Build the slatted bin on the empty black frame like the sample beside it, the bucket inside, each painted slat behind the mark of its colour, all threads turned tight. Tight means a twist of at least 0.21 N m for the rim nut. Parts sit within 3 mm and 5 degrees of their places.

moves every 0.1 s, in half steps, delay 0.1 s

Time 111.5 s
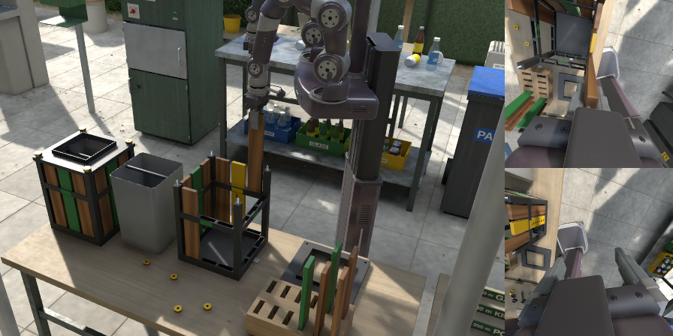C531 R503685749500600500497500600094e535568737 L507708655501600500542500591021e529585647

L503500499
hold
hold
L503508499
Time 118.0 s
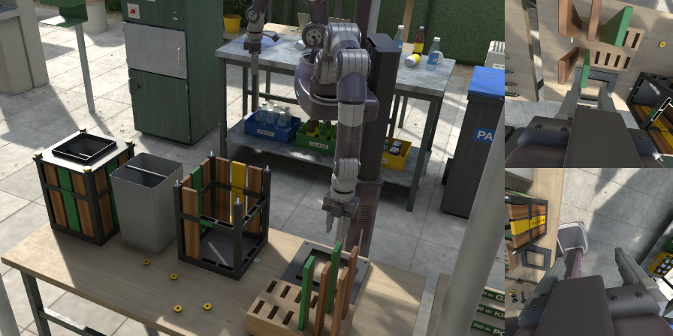C531 R503685749500600500497500600094e535568737 L570741543500600501409499542038e569617565

L505578496
L500576500
L499568502
L499548502
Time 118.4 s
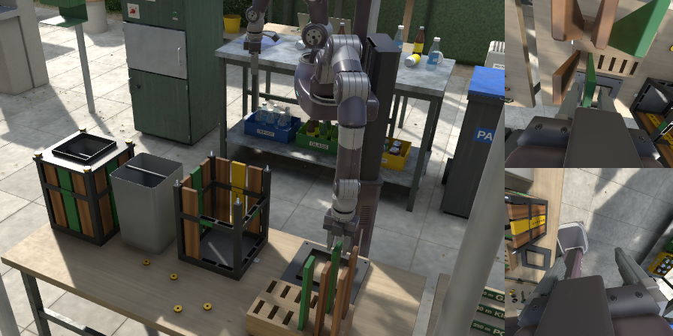C531 R503685749500600500497500600094e535568737 L571757541500600501409500542038e570632562

L501528503
L501510503
hold
hold
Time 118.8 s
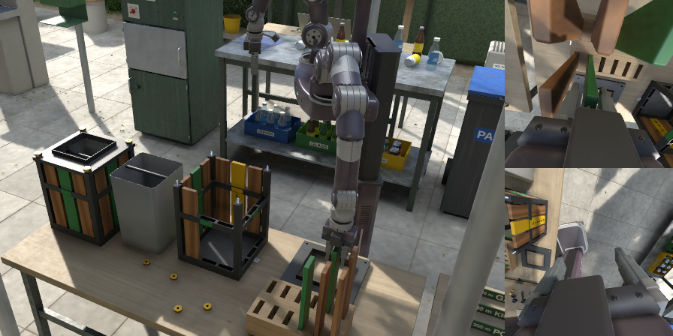C531 R503685749500600500497500600094e535568737 L571764541500600501409500542038e570640561

hold
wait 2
L498498503
hold
hold
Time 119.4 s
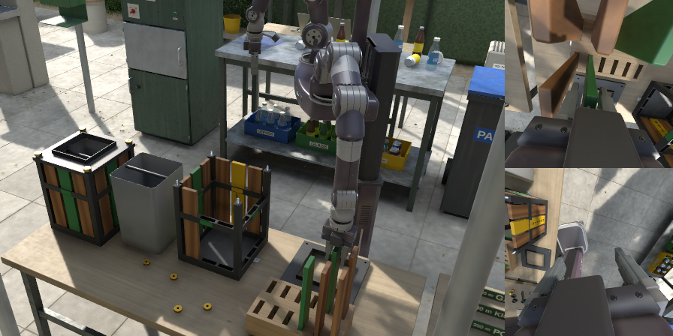C531 R503685749500600500497500600094e535568737 L571764541500600501409500542038e570640561

hold
L501498503500500500463
hold
hold
hold
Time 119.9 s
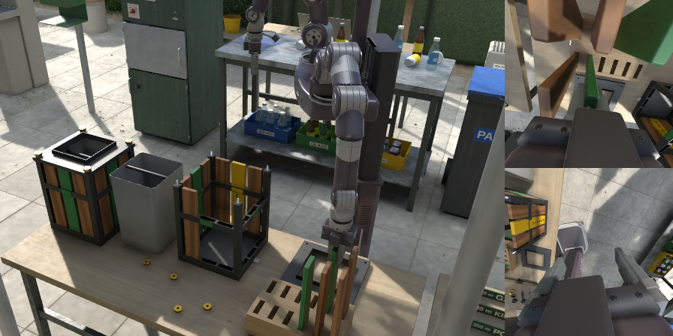C531 R503685749500600500497500600094e535568737 L571764541500600501409500542020e570639561

L499492502
L499478502
L501456503
L501436503
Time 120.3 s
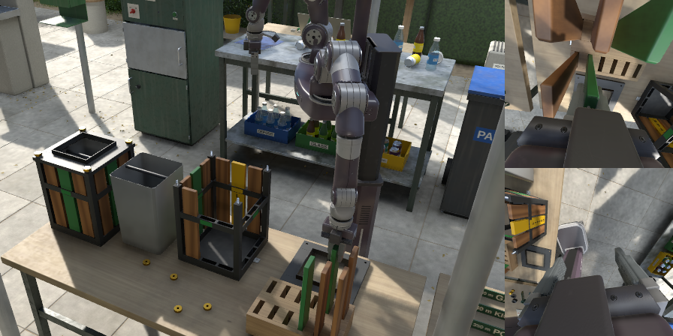C531 R503685749500600500497500600094e535568737 L571761541500600501409500542020e570638561

L502420501500502500500
L500414500500504500500
L499408502500512500500
L498398503500524500500
